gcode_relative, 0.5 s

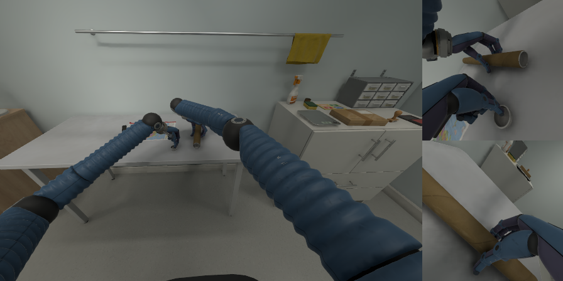R 964 45 15, 0 0 -100, -1 -100 0, 49, tips 15 8 145, 23 71 142, 6 72 142, -11 73 137. L 843 173 15, 3 -2 -100, -88 48 -3, 0, tips 16 -40 143, 15 -52 143, 6 -36 78, -8 -33 61. Camera 156 -1 540, 81 -5 -58, -6 -100 1

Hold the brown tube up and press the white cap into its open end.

T1 G91 G1 X0.0 Y0.0 Z0.0 A0.0 B0.0 C0.0 S30.2
T1 M100 (thumb) 1.0 8.5 -0.7
T1 M100 (index) -0.9 -6.8 -2.4
T1 M100 (middle) 0.1 -5.1 -1.6
T1 M100 (ring) 0.1 -2.0 -0.5
T2 M100 (middle) -0.6 0.1 -1.0
T2 M100 (ring) -1.0 -2.2 -2.5
